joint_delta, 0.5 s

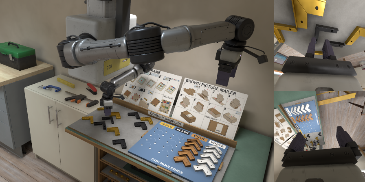R joints 108 14 -93 73 -73 97 -121, 583 -35 589, 0 0 -100, 0 -100 0, 94. L joints -16 50 -100 122 -25 -76 149, -124 204 71, 1 0 -100, 71 -71 0, 24. Torso joints 623. Base. Camera 732 -906 902, -46 78 -43, 84 53 7

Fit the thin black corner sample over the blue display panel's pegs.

L489493502465490523514500
